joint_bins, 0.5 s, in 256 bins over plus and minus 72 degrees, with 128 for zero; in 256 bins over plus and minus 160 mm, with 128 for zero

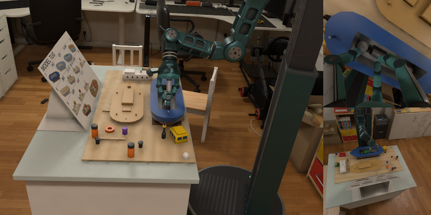R joints -16 6 99 45 -102 99, 371 171 92, -3 6 -100, 30 -95 -7, 32, tips 0 -52 153, 9 5 153, -9 5 152. Torso joints 768. Base. Camera 105 1292 716, 21 -84 -51, -96 -28 6

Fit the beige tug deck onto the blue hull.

128 128 130 128 126 130 55 128 128 128 128 128 129 128 128 128 128 128 128 128
